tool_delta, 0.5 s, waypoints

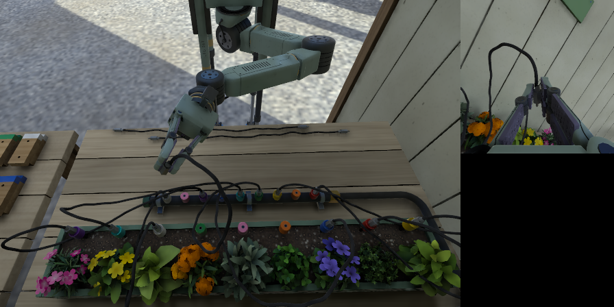R -112 345 217, -23 -17 -96, -82 -50 28, 12. Base. Camera 716, -2 83 55, 100 2 0

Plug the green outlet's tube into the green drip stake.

R409402503514490550488 B500500500
